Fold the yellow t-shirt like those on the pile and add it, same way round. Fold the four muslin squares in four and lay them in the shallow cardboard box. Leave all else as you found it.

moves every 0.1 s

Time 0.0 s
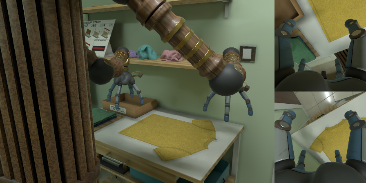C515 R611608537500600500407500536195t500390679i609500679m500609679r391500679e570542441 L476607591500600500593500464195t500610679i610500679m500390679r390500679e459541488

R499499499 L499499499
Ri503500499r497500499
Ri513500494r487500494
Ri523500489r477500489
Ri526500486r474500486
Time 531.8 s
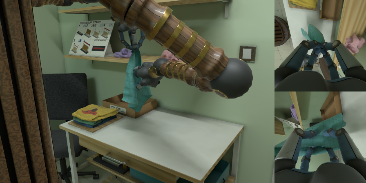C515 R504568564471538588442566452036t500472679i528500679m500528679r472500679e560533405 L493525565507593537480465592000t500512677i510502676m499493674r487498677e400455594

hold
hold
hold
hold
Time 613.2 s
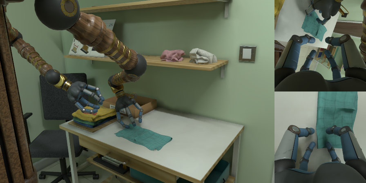C515 R488642584539587470408535482061t500460679i540500679m500540679r459500679e495540514 L441601558582557496543442569054t500537679i537500679m500463679r463500679e310507612

R500501498
hold
hold
Rm499501500
R501501499
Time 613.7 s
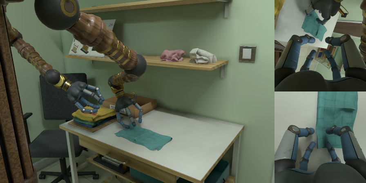C515 R488642584539587470408534482060t500460679i540500679m501539679r460500679e495541514 L441601558582557496543442569054t500537679i537500679m500463679r463500679e310507612

Rr500501500
hold
Rm499502501
Rr499501500
R500500498i498500500r500501500
R500501498t500504499i494500498m499496499r505500499
R499501499t500507498i489500496m499491497r510500497
R499501499t500512495i482500492m499484493r517500493
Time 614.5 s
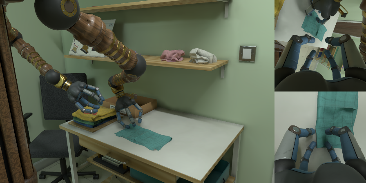C515 R488642584539587470408534482052t500463678i534500677m500535677r465500678e494541515 L441601558582557496543442569054t500537679i537500679m500463679r463500679e310507612

R499501500t500512495i483500493m500483493r517500493
Rt500513495i482500492m500482492r518500492
R498500500t500495504i509500506m500508506r492500506
Rt500490505i513500507r488500507
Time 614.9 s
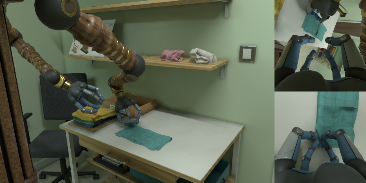C515 R487643585539587470408535482024t500476674i518500671m500519671r481500672e493541515 L441601558582557496543442569054t500537679i537500679m500463679r463500679e310507612

R499500499t500496503i506500504m500506504r495500504
R499500500t500501502i504500503m500503503r497500503
R499501500t500503499i496500499m500496499r505500499
R499501500t500499501i503500502m500503502r498500502
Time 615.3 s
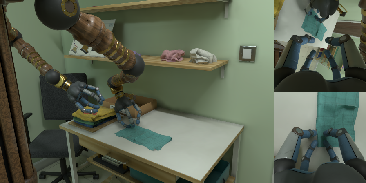C515 R487643585539587470408535482036t500470678i528500678m501527677r473500678e492541516 L441601558582557496543442569054t500537679i537500679m500463679r463500679e310507612

R499501499t500503501i498500501m499499502r501500501
R499501499t500502501
R499501499t500504501i496500501m499499502r502501502
R499502500t500505500i496500500m499499501r502501501
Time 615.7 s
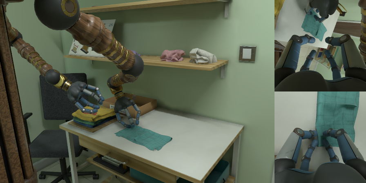C515 R486644586539587470408534482031t500473679i526500679m502523678r476499678e492541516 L441601558582557496543442569054t500537679i537500679m500463679r463500679e310507612

R499502500t500506498i493500497m498495498r506501498
R499502499t500513493i482500490m498484492r516502491
R499502499t500513493i481500490m498483491r518502490
R499501499t500515492i478500487m500479487r521501487
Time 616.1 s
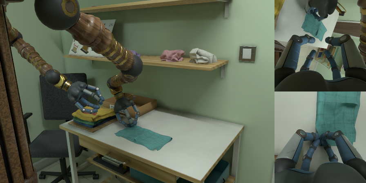C515 R486645586539587470408534482007t500486673i511499672m501512673r488499673e490541516 L441601558582557496543442569054t500537679i537500679m500463679r463500679e310507612

R499500499i485501491
R499500499t500493506i509501507m498512506r488502506
R499500500t500494506i508501507
Rt500496504i506501506
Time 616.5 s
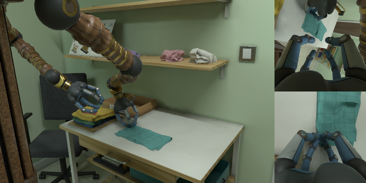C515 R485645586539587470408535482012t500483677i514500676m501515675r484499675e490542517 L441601558582557496543442569054t500537679i537500679m500463679r463500679e310507612

Rt500501499i499500499m499501501r500501500
Rt500511493i484500490m499487494r515501493
Rt500519488i473500481m499475485r526501484
R500500498i478500485r522500486
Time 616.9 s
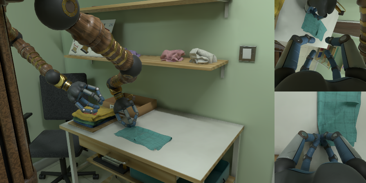C515 R485645587539587470408534482002t500489674i509499673m502511673r488498674e489542517 L441601558582557496543442569054t500537679i537500679m500463679r463500679e310507612

Rt500506497i488501493m498488493r512502493
Rt500501499i494500497m498495497r506502497
Rt500502499m498495497
Rm498494497
hold
Ri493501496
R500498498
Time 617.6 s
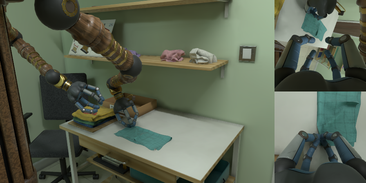C515 R485645586539587470408535482004t500488675i510499674m501512674r488499674e489542517 L441601558582557496543442569054t500537679i537500679m500463679r463500679e310507612

R500495498501500501500
R501491497502500502500
R501487496502500502500
R501484495502500502500t500504498
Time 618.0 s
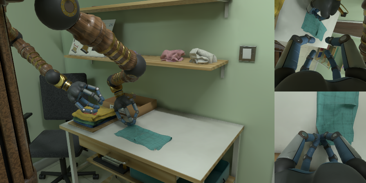C515 R485641586537589472407533482004t500488675i510500674m501512674r488499674e494541514 L441601558582557496543442569054t500537679i537500679m500463679r463500679e310507612

R501482494502500503500
R502482494502500503500t500505497i491500494m499491495r509501495
R502483493502500503500
R502484492502500503500t500504498i492500496m499493496r508501496
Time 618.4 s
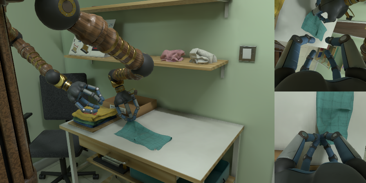C515 R486634583533591476406529483004t500488675i510500674m501512674r488499674e502540509 L441601558582557496543442569054t500537679i537500679m500463679r463500679e310507612

R503484492502500503500e516494491
R504484492502500503500t500506497i489500494m499490494r511501494
R504485492502500503500t500509495i485501491m498486492r514501491
R503489493t500498503i503501504m498503504r492501504
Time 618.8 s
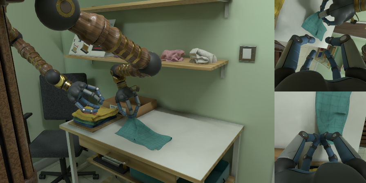C515 R487627581529593479405526484004t500489675i510500675m502512675r488499675e510538504 L441601558582557496543442569054t500537679i537500679m500463679r463500679e310507612

R501495496500501501500i503500504m498508504
Rt500500503i501500503
R500499499500500500500t500503501i497500501
Rt500505500i495500500m500502501
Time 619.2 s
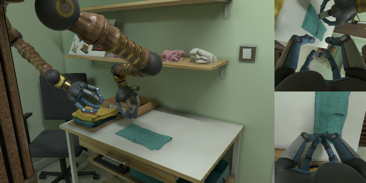C515 R487627580528594479405525484012t500488679i512501679m500520678r480500678e511538503 L441601558582557496543442569054t500537679i537500679m500463679r463500679e310507612

Rt500506500i494500500m500501501
Rt500506499
Rt500505497i493499496m500494498r505500498
Ri492498495r506500498
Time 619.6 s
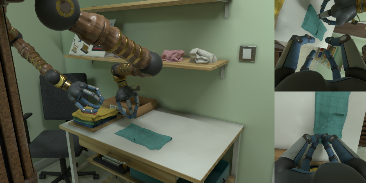C515 R487627580528594479405525484007t500491679i509503680m500518678r482500678e511538503 L441601558582557496543442569054t500537679i537500679m500463679r463500679e310507612

Rt500502498i495497497r505500499
R501500500t500499499i500497498m500497500r503500501
R503500502t500490500i509498499m501502501r497500501
R504499502500500499500t500496500i504499499m501497501r502500501
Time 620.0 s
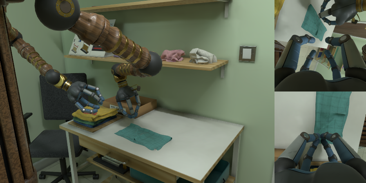C515 R488627581529593479405525484011t500485679i513501678m500516678r484500678e511538503 L441601558582557496543442569054t500537679i537500679m500463679r463500679e310507612

R504500502499500499500t500493500i508499500m500503501r496500501
R503501502499500499500t500498500i503499500m500501500r498500500
R503500502t500493500i508499500m500507500r493500500
R504500502500500499500t500499500i502500500m500502500r498500500
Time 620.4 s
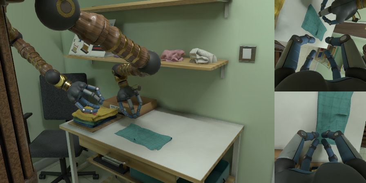C515 R490627583530593478405527484020t500479679i520500678m500519679r480500679e510537505 L441601558582557496543442569054t500537679i537500679m500463679r463500679e310507612

R503501501t500495500i506500500m500506500r494500500
R502502501t500499500i502500500m500502500r498500500
R502503501499500499500t500493500i507500500m500507500r493500500
R503503501t500498500i502500500m500502500r498500500
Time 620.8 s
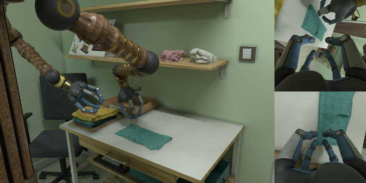C515 R491629584531592476405528483029t500475679i525500678m500524679r475500679e508537506 L441601558582557496543442569054t500537679i537500679m500463679r463500679e310507612

R502502501t500494500i506500500m500507500r494500500
R502503501500500499500t500499500i502500500m500502500r498500500
R502504500t500493500i507500501m500507500r493500500
R501504500499500499500t500498500i502500501m500502500r498500500
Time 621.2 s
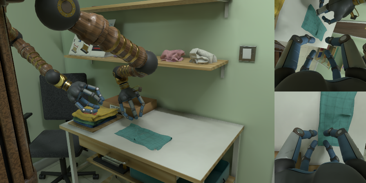C515 R492630585532592476406528483040t500470679i530500679m500529679r471500678e507537508 L441601558582557496543442569054t500537679i537500679m500463679r463500679e310507612

R501504500t500494500i507500500m500507500r493500500
R501505500t500499500i502500500m500502500r498500500
R501505499500500499500t500494500i507500500m500507500r493500500
R501506499t500498500i502500500m500502500r498500500
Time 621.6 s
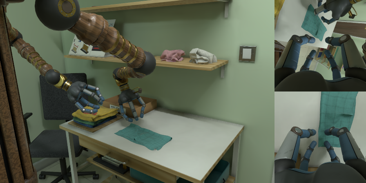C515 R492633585533591475406529483050t500465679i535500679m500535679r465500678e505538509 L441601558582557496543442569054t500537679i537500679m500463679r463500679e310507612

R501506499t500493500i507500500m500507500r493500500
R500507499500500500500t500492500i508500500m500509500r491500500
R500510499m500508500
R500513499500500499500t500496500
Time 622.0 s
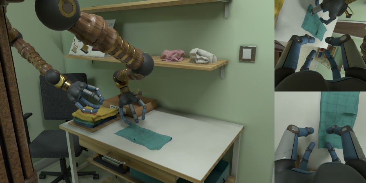C515 R492637585533591474406530483066t500457679i542500679m500543679r457500678e503539510 L441601558582557496543442569054t500537679i537500679m500463679r463500679e310507612

R500513499i502500500
R500510499
R500506498
hold
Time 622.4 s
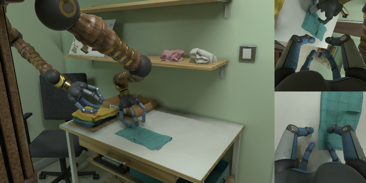C515 R492642585534591474406530483068t500456679i544500679m500544679r456500679e500541510 L441601558582557496543442569054t500537679i537500679m500463679r463500679e310507612

hold
hold
hold
R500500499
R500501499
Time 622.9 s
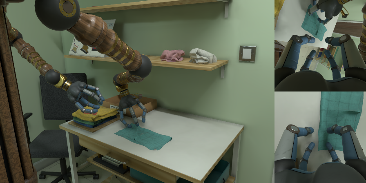C515 R492642585534591474406530483068t500456679i544500679m500544679r456500679e500541510 L441601558582557496543442569054t500537679i537500679m500463679r463500679e310507612

hold
R500500498
R500501498
hold
R500501499
Rm499501501
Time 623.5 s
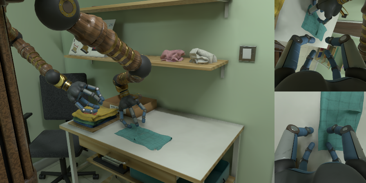C515 R492642585534591474406530483067t500456679i544500679m501543678r457499678e500541510 L441601558582557496543442569054t500537679i537500679m500463679r463500679e310507612

Rr500501501
hold
Rm499502502
Rm498503502
Rt500501500i498500500m499500501r501501500
R500502498t500505498i494500498m499495498r506501498
R499502498t500509497i488500496m499489496r512501496
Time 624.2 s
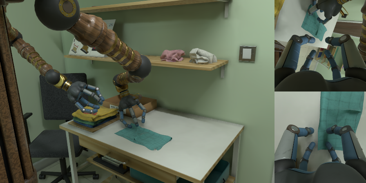C515 R492643585533591474406530483060t500459678i540500678m501539678r460500678e500542510 L441601558582557496543442569054t500537679i537500679m500463679r463500679e310508612

R498502498t500513495i482500493m499484493r517500493
R498500498t500512495i482500493m500483493r517500493
R498500498500500500500t500494503i507500504m500507504r493500504
R498500498t500492505i511500506m500512506r488500506
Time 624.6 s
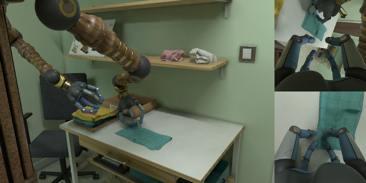C515 R491643585534591474406530483045t500465676i530500676m500530675r470500675e499542510 L441601558582557496543442569054t500537679i537500679m500463679r463500679e310507612

R498500498t500497502i504500503m500505503r496500503
R498500499t500508497i489500496m500490497r511500496
R498501498t500516493i477500489m500479491r522500490
R498500498t500514494i480500490m500481491r519500491
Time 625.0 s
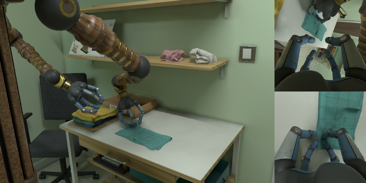C515 R490644585534591474406530483025t500475673i518500671m500519671r481500671e499542510 L441601558582557496543442569054t500537679i537500679m500463679r463500679e310507612

R498500498t500492505i510500506m500510506r489500506
Rt500492507i515500510m500514509r486500510
R498500499t500494505
R498500499t500503499i497500499m500497499r504500499
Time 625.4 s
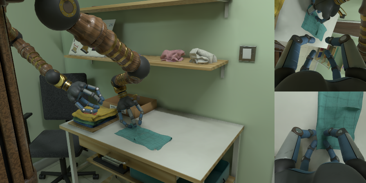C515 R489644585534591474406530483038t500469679i529500678m501527677r473499678e498543511 L441601558582557496543442569054t500537679i537500679m500463679r463500679e310507612

R498501498t500511495i482500492m499485494r515501493
R498502498t500513494i479500490m499481492r519501491
R498501498t500517491i476500486m500476486r523500486
R498500498t500492505i512500507m500511507r488500507
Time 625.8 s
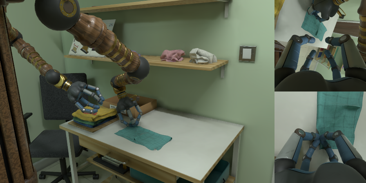C515 R488645585534591474406530483007t500485671i509498669m502511671r488498670e498543511 L441601558582557496543442569054t500537679i537500679m500463679r463500679e310507612

R498500498t500492507i514501509m499513508
R497500498t500493506i511502508m499513507
Rt500502501
R498502498t500505500i498500501
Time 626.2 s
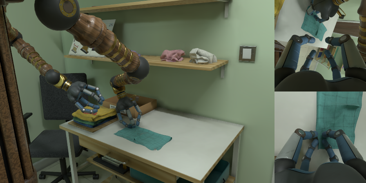C515 R488644584534591474406530483024t500477678i522500678m501520676r478499677e498543511 L441601558582557496543442569054t500537679i537500679m500463679r463500679e310507612

R497502498t500506497i492500496m499495498r505501498
R497503498t500512494i482500490m499485493r516502493
R497503498t500518489i472500482m499474484r527502484
Rt500516490m500477485r523501485
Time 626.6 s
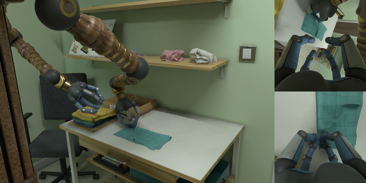C515 R486646584534591474406530483003t500488673i509499672m502511672r488498673e497544511 L441601558582557496543442569054t500537679i537500679m500463679r463500679e310508612

R498499498t500506497i490501494m499488493r512502493
R498500498t500500501i497501500m498496499r503502499
hold
Ri496501498m498494498r505502498
Rt500503499i495502498r506502497
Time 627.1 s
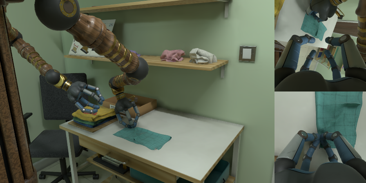C515 R486646584534591474406530483004t500487675i510499674m501511674r487498674e497544511 L441601558582557496543442569054t500537679i537500679m500463679r463500679e310507612

Rm499493497r507502497
Rt500504498i493502497m499492496r508502496
Rt500507496i489501494m499488493r512502493
Rt500509495i486501491m499484491r516502491
hold
Rt500503498i494501496m498493496r507502496
Rt500504498i492502496m498491495r508502495
Ri492502496m498492495
R501498499t500501500i498502499m498497499r503502499
R501497499t500493503i509502503m498508503r493502503
R502497499t500490503i513501504m498512504r489502504
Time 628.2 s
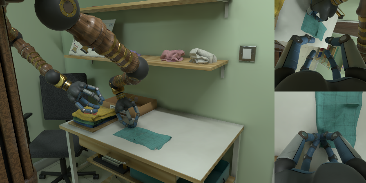C515 R486645584534591474406530483007t500486676i512499675m501513676r486499676e497544511 L441601558582557496543442569054t500537679i537500679m500463679r463500679e310507612

R502496500m499512504
R502496500t500493501i509500502m499514503r487501503
R502496499m499512503r489501502
R502497498t500494500i506500500m499513502r488501501
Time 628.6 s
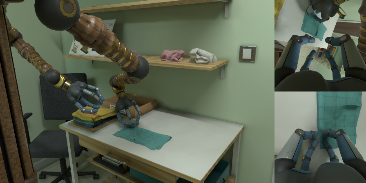C515 R487644585534591474406530483030t500475679i524500678m500525678r474500679e498543511 L441601558582557496543442569054t500537679i537500679m500463679r463500679e310507612

R502497497t500496500i504500500m499511502r491500501
R502497497t500495500i506500500m499512501r490500501
R502497498t500496500i505500500m499510501r495500500
R502497498t500495501i506500501m500509501r498500500
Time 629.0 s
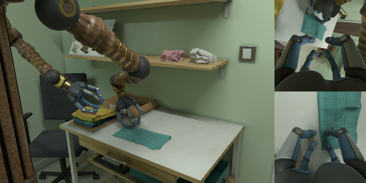C515 R488642584534591474406530483047t500469679i530500678m500536679r464500679e499543510 L441601558582557496543442569054t500537679i537500679m500463679r463500679e310507612

R502496497t500495500i505500500m500508500
R501496497t500495500i505500500m500506500r499500500
R501497497t500495500i505500500m500501500r498500500
R502497497t500496500i505500501m500497500r497500500
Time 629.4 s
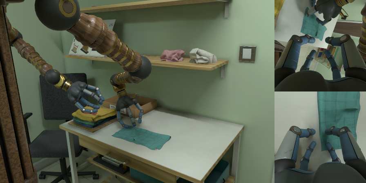C515 R488641583534591474406530483061t500463679i536500679m499544679r463500679e500542509 L441601558582557496543442569054t500537679i537500679m500463679r463500679e310507612

R502496497t500495500i505500501m501498500r495500500
R501496497i504500500
R501497497t500497500i504500500m500502500r496500500
R501497497t500496500i504500500m500504500r496500500
